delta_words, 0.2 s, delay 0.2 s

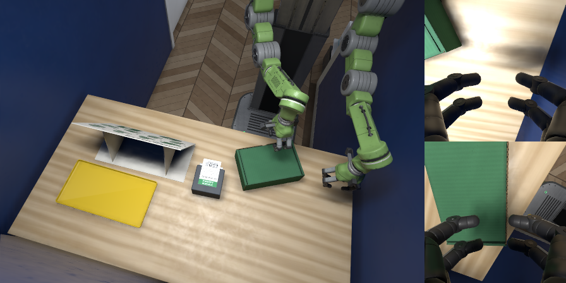R 278 945 462, 1 100 -7, -18 7 98, 36, tips 19 -27 132, 18 25 131, -18 25 131, -18 -25 131. L 490 963 286, -5 100 -6, 98 4 -17, 45, tips 19 34 135, 18 -26 131, -18 -26 131, -18 26 131. Base. Camera 1101, 2 90 43, 100 -2 0

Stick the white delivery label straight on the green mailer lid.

R away 1 close 7t500503499i500499500m500499500r500501500 L left 1 up 1 tipaway 0 close 8t500499499i500505499m500505499r500495499 B500500500
